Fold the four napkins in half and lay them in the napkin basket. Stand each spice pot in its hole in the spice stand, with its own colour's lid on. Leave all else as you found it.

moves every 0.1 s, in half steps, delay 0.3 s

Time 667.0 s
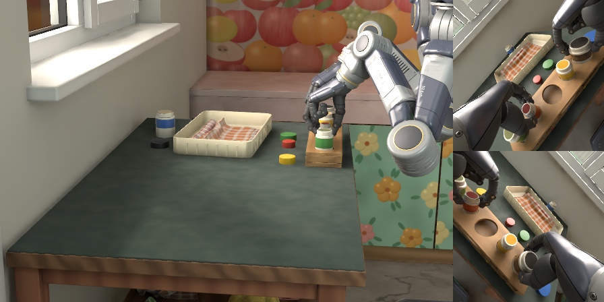C516 R572616743500600500401500488040t514517624i524572625m506573625r489543556l478541551e647620730 L565616696500600500589500454024t515474624i524435625m505435625r490457556l478458551e600608619

L504502502
R502500501
R502498501 L502498501
Rt503521496
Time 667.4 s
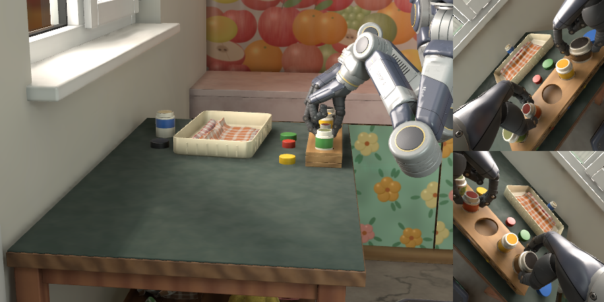C516 R572617743500600500401500488040t514517624i524572625m506573625r489543556l478541551e648620731 L565617696500600500589500454024t515474624i524435625m507435625r490457556l478458551e601608619

hold
hold
hold
hold
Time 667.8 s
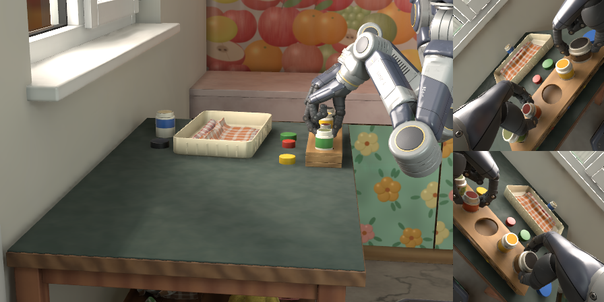C516 R572617743500600500401500488040t514517624i524572625m506573625r489543556l478541551e648620731 L565617696500600500589500454024t515475624i524435625m507436625r490457556l478458551e601608619

Rt501520496i499490498 Lt502480495i498511497m499508497
R504500502t500510499i499495499m500495499 L502500501t501490498i499505499m500504499
Rt500499500i500501500m500501500 Lt500501500i500499500m501500500
Rt500498500i500502500m500502500 Lt500502500i500498500m501498500
Rt500498500i500503500m500503500 Lt500503500i500497500m500497500
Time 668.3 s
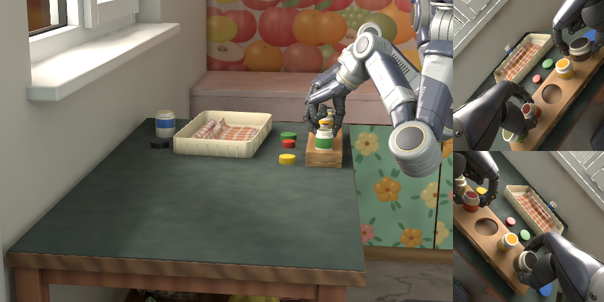C516 R572617743500600500401500488040t515517624i524572625m506573625r489543556l478541551e648620731 L565617696500600500589500454024t515475624i524435625m507436625r490457556l478458551e601608619

Rt500497500i500504500m500504500 Lt500503500i500496500m500496500
Rt500492500i500510500m500509500r500499502l500499502 Lt500508500i500491500m500490500r500501502l500501502
Rt500494500r500497504l500499503 Lt500506500i500491500r500501504
Rt500496500m500506500r500498507l501498506 Lm499493500r501503505l501502505
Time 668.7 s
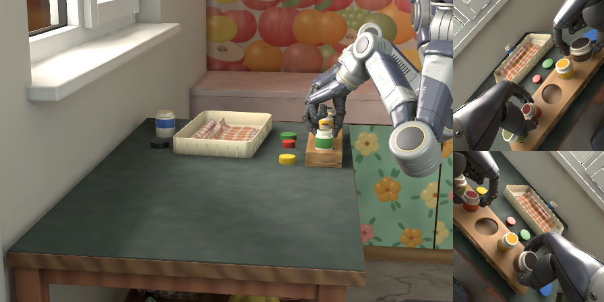C516 R572617744500600500401500488045t515515624i524574625m506575625r489543556l478541551e648620731 L565617696500600500589500454029t515477624i524433625m507433625r490457556l478458551e601608619

Rl501500504 Lr500501506l501501503
Rt500501500r500500504l501500502 Lr500500504
Rt500501500r501499503l500500502 Lr500500504l501501503
Rr500500502 Lr500500502
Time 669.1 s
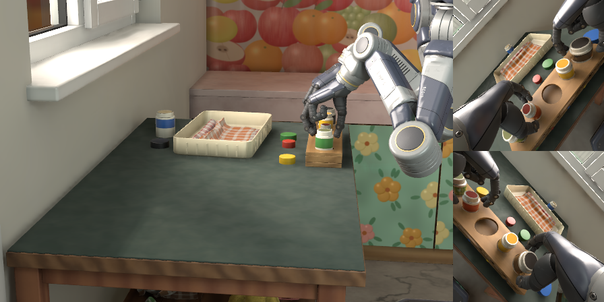C516 R572617744500600500401500488060t515509625i524584626m506583625r490541560l478540554e648620731 L565617696500600500589500454045t515484624i524423625m507424625r490459559l478459554e601608619

Rr500500502 Lr500500502
Rl501500502 Lr500500501l500500502
Rr500500501
hold
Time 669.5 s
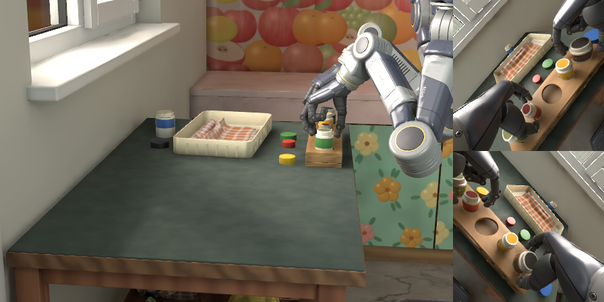C516 R572617744500600500401500488060t515509625i524584625m507584625r490540565l478540558e648620731 L565617696500600500589500454046t515484624i524423625m506423625r490459565l479461558e601608619

hold
R502486501 L504486502
R502474501 L504474502
R502472501 L502470501
R502472501 L502472501
R502470501 L502472501
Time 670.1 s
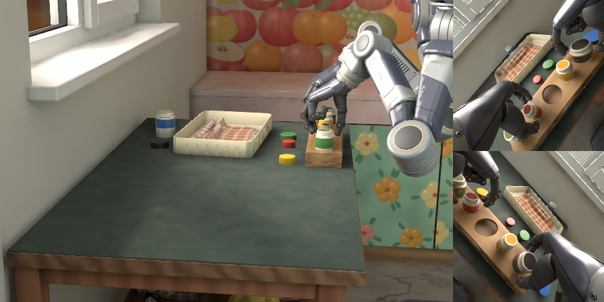C516 R572615744500600500401500488060t515509625i524584625m507584625r490540566l479540559e647620730 L565615696500600500589500454046t515484624i524423625m506423625r490459566l479461559e600608620

R499472502 L499470502
R496472503 L496470503
R495474502e468470465 L495474502e468470497
R497484501e483476473 L496484503e478474491
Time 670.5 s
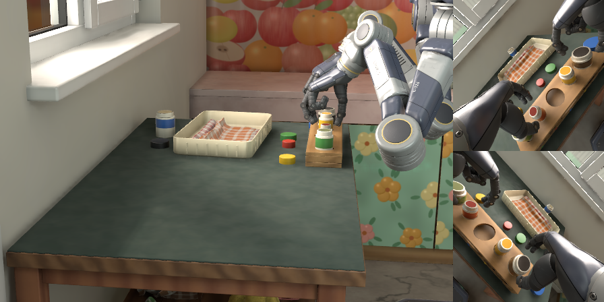C516 R572609744500600500401500488060t515509625i524584625m507584625r490540566l479540559e640616724 L565609696500600500589500454046t515484624i524423625m506423625r490459566l479461559e594605622

hold
hold
hold
R485496503t500498500i500502500m500502500 L491498495500504500500t500502500i500498500m500497500
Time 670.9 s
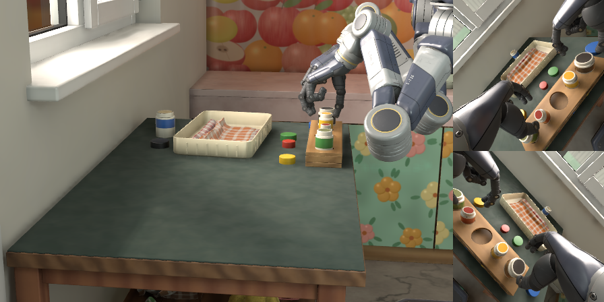C516 R571605744500600500401500488060t515509625i524584625m507584625r490540566l479540559e634611718 L564605697500600500589500454046t515484624i524423625m506423625r490459566l479461559e587600622

R465492502499500502500 L479496489500508500500
R448490500m500502500 L468492483500510500500i500498500
R436490501 L461492480499512502500
R431490502499502502500e453470487 L461492480499514502500
R430490500 L466494482500516500500
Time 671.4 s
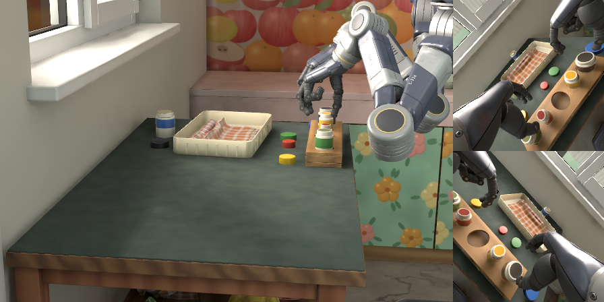C516 R567604744500600500401500488062t515508625i524585626m507585625r490540566l479540559e631609717 L561604695500600500587500451049t515485624i524421625m506421625r490459566l479461559e589600620

R432492501500502504500 L472496485500514500500
R431494502 L477496488500514500500
R431496502 L485498490500512500500
R429498501498502504500 L487498491501508503500
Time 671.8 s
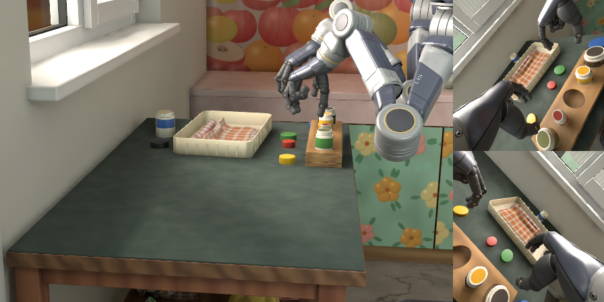C516 R551602744500600500401500489063t515508625i524586625m507586625r490540566l479540559e620602714 L553603691500600500581500442050t515486624i524421625m506420625r490459566l479461559e591598616

R429500501e465478502 L489498492501508503500
R429500501e461474505 L490500493500508500500
R429500501500502504500e463478510 L490502493500508500500
R429500501e464478513 L492502494500508500500
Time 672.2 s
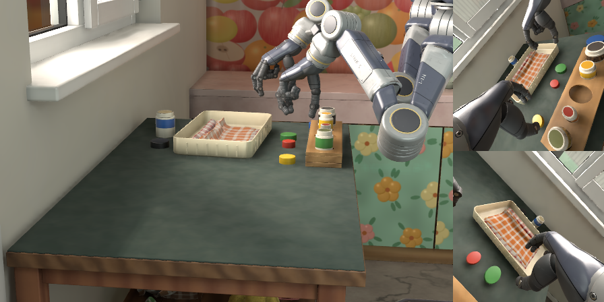C516 R535601744498600499401498490063t515508625i524586625m507586625r490540566l479540559e611598715 L548603688500600500576500435050t515486624i524421625m506420625r490459566l479461559e593598614

R429500501e463476515 L495502493500506500500
R429498501500500504500e462476516 L496502495500508500500
R429500501e461476518 L496504495500508500500
R429500501e462474521 L494504495500508500500
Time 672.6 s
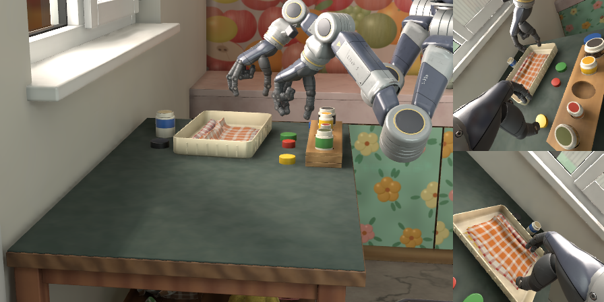C516 R519602744497600499400497491063t515508625i524586625m507586625r490540566l479540559e602592717 L545603686500600500572500430050t515486624i524421625m506420625r490459566l479461559e594598613

R429500501500502504500e462472525 L494504495500508500500
R431500502 L496506495499508502500
R433502503 L497506496500508500500
R434502502498502504500 L497506496500508500500
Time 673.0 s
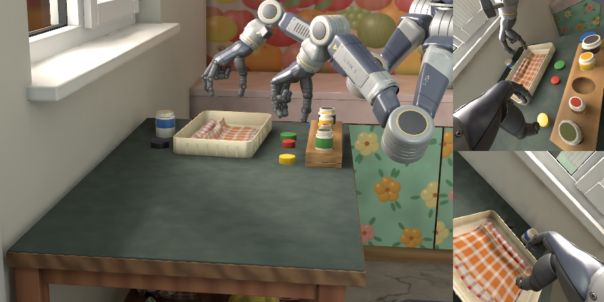C516 R502602744495600500401495491063t515508625i524586625m507586625r490540566l479540559e593586722 L544604685500600500567500426050t515486624i524421625m506420625r490459566l479461559e595599613

R434502502 L496508495500508500500
R434502502500502504500 L497510496500508500500
R436508502 L499516497500506500500
R437514503 L497524496498506499500e511506497
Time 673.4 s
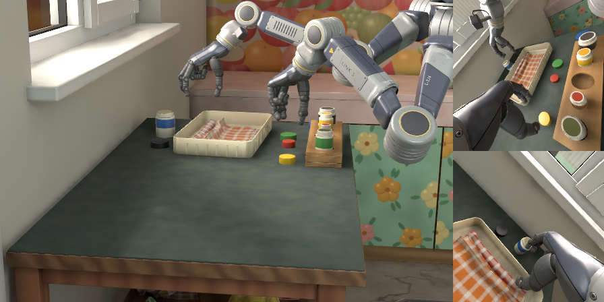C516 R486602745494600499401494492063t515508625i524586625m507586625r490540566l479540559e585580729 L542606683500600500563500422050t515486624i524421625m506420625r490459566l479461559e596599613

R446520504 L497534496497506501500e516512499
R458524503 L499540497499506502500e522520505
R470522500 L503534499
R481514501 L503522499
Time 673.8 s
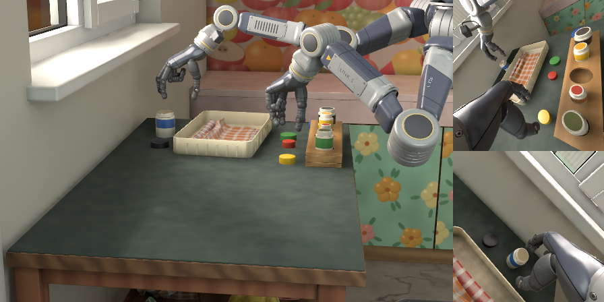C516 R471604745493600500401493493063t515508625i524586625m507586625r490540566l479540559e576571740 L541610682500600500558500419050t515486624i524421625m506420625r490459566l479461559e598600612

R495508502 L502510501
hold
hold
hold
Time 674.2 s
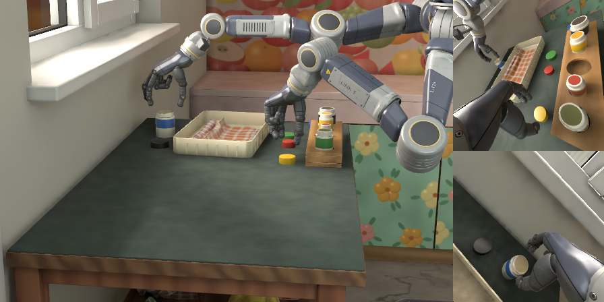C516 R463609745492600500401492493063t515508625i524586625m507586625r490540566l479540559e571562752 L541617682500600500556500417050t515486624i524421625m506420625r490459566l479461559e603604613

hold
hold
R506496501
R508496502
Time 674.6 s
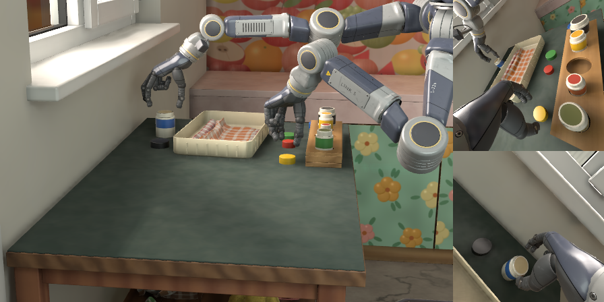C516 R463609745492600500401492493063t515508625i524586625m507586625r490540566l479540559e571562753 L541618682500600500556500417050t515486624i524421625m506420625r490459566l479461559e603604614

hold
hold
hold
R505504503 L502504501500502500500
R505508503499500502500 L502510501
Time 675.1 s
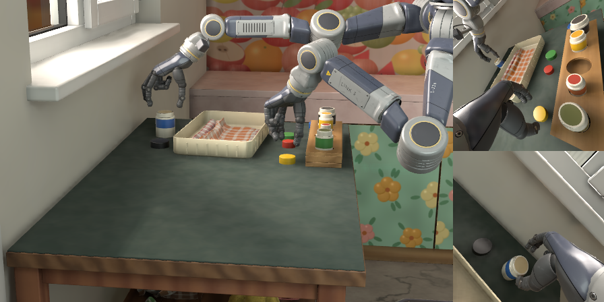C516 R463609745492600499401492493063t515508625i524586625m507586625r490540566l479540559e572563752 L541618682500600500556500417050t515486624i524421625m506420625r490459566l479461559e603604614

R505514503 L501516503
R505518503500500504500 L501520503
R505520503 L502522501
R504522500 L502522501
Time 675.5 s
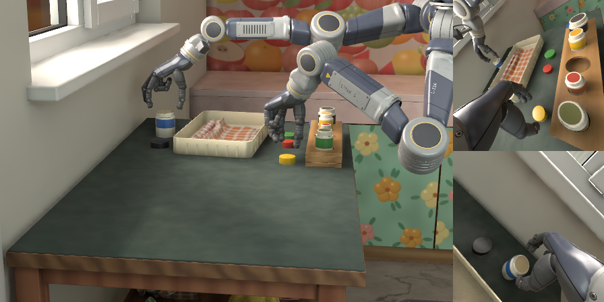C516 R463611745491600499401491493063t515508625i524586625m507586625r490540566l479540559e572564751 L541619682500600500555500417050t515486624i524421625m506420625r490459566l479461559e603605614

R504520502499500502500 L502522501
R505522503 L503522504
R506518501 L502518501500500500500
R504514500 L502514501
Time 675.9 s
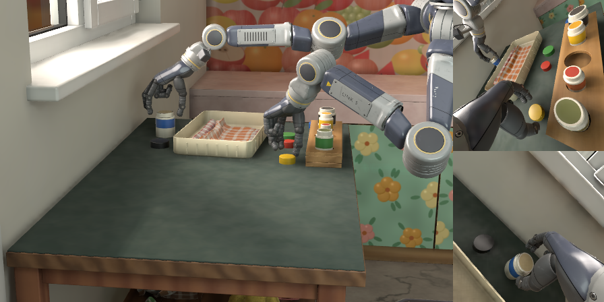C516 R463615745490599499401490493063t515508625i524586625m507586625r490540566l479540559e573568750 L540624682500600500555500417050t515486624i524421625m506420625r490459566l479461559e606607615

R504510502 L502510501
R504506502 L502508501
hold
hold
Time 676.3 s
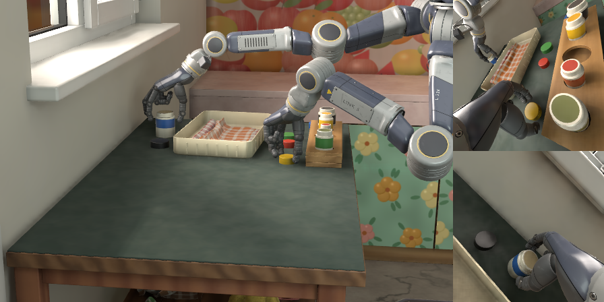C516 R463620745489599499401489493063t515508625i524586625m507586625r490540566l479540559e573570751 L541628682500600500555500417050t515486624i524421625m506420625r490459566l479461559e608609617

hold
Rt500505500i499495500m500495500 Lt500494500i500505500m500505500
hold
Rm500495500 Li500505500m500505500
Rt500504500i500495500m500495500 Lt500495500i500505500m500505500
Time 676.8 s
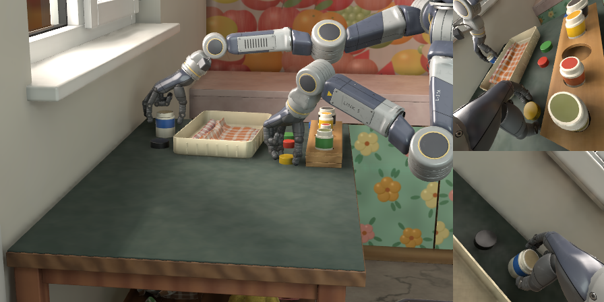C516 R463620745489599499401489493063t515508625i524586625m507586625r490540566l479540559e573570751 L540629682500600500555500417050t515486624i524421625m506420625r490459566l479461559e609610617

Rt500504500i500495500m500495500 Lt500496500i500505500m500505500
Ri500495500m500495500 Lt500496500i500505500m500505500
Rt500499500i500495500m500495500 Lt500499500i500501500m500505500
Rt500501500i500499500m500499500 Lt500501500m500505500
